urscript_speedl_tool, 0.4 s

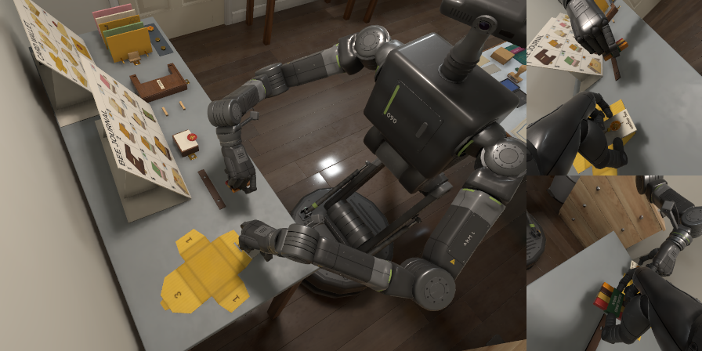R 1 864 515, -19 97 -17, 65 -1 -76, 24, tips 16 20 107, 17 74 107, 6 45 63, -10 42 56, -22 42 51. L 54 879 331, -13 99 -12, 69 0 -72, 24, tips 17 -20 107, 17 -74 108, 6 -45 63, -10 -43 56, -22 -41 51. Base. Camera 1738, 7 84 54, 100 -9 0

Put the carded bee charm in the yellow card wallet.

speedl(in_tool([0.000, -0.002, -0.001, 0.01, 0.00, 0.00]), a=5) # right
rq_move(230) # right
set_thumb([0.000, 0.000, 0.000]) # right
set_index([0.000, 0.000, 0.000]) # right
set_middle([0.000, 0.000, 0.000]) # right
set_ring([0.000, 0.000, 0.000]) # right
set_little([0.000, 0.000, 0.000]) # right
speedl(in_tool([0.000, 0.002, -0.002, 0.00, -0.01, 0.00]), a=5) # left
rq_move(231) # left
set_thumb([0.000, 0.000, 0.000]) # left
set_index([0.000, 0.000, 0.000]) # left
set_middle([0.000, 0.000, 0.000]) # left
set_ring([0.000, 0.000, 0.000]) # left
set_little([0.000, 0.000, 0.000]) # left
set_base([0.128, -0.003, -0.012])
